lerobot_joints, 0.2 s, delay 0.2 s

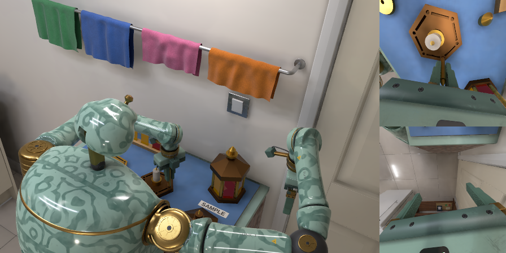R joints 129 76 -99 104 -132 140 -127, 411 -434 273, 0 -1 -100, 98 20 0, 110. L joints 92 16 -92 98 118 -106 0, 446 21 83, 0 0 -100, 90 -43 0, 11. Torso joints 317. Base. Camera -446 -561 1119, 70 39 -60, 52 -86 4
{"right_j1.pos": 128.5, "right_j2.pos": 76.4, "right_j3.pos": -98.8, "right_j4.pos": 103.8, "right_j5.pos": -131.9, "right_j6.pos": 139.8, "right_j7.pos": -126.6, "right_grip.pos": 100, "left_j1.pos": 92.5, "left_j2.pos": 16.4, "left_j3.pos": -91.7, "left_j4.pos": 98.1, "left_j5.pos": 118.0, "left_j6.pos": -106.1, "left_j7.pos": 0.2, "left_grip.pos": 10, "t1.pos": 316.9, "forward.pos": 0.0, "left.pos": 0.0, "turn_left.pos": 0.0}

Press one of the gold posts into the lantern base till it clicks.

{"right_j1.pos": 128.4, "right_j2.pos": 76.4, "right_j3.pos": -98.8, "right_j4.pos": 103.7, "right_j5.pos": -131.9, "right_j6.pos": 139.6, "right_j7.pos": -126.5, "right_grip.pos": 100, "left_j1.pos": 92.9, "left_j2.pos": 16.1, "left_j3.pos": -91.9, "left_j4.pos": 97.8, "left_j5.pos": 118.4, "left_j6.pos": -106.5, "left_j7.pos": 0.5, "left_grip.pos": 25, "t1.pos": 317.4, "forward.pos": 0.0, "left.pos": 0.1, "turn_left.pos": 0.0}
